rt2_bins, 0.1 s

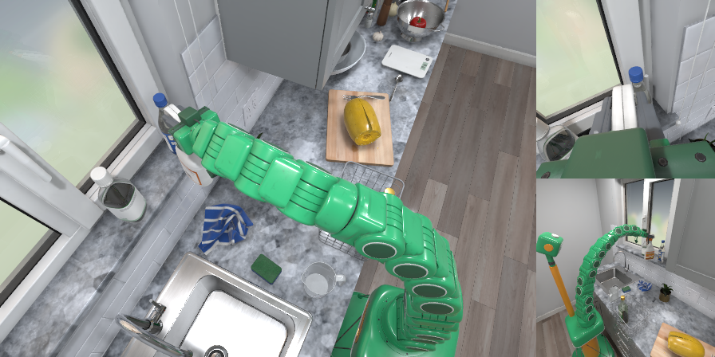R 808 -38 606, 88 -32 -34, -34 -94 -1, 28. Camera 395 293 1169, 24 -43 -87, -89 -45 -2

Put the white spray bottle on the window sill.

0 144 134 127 128 129 139 255
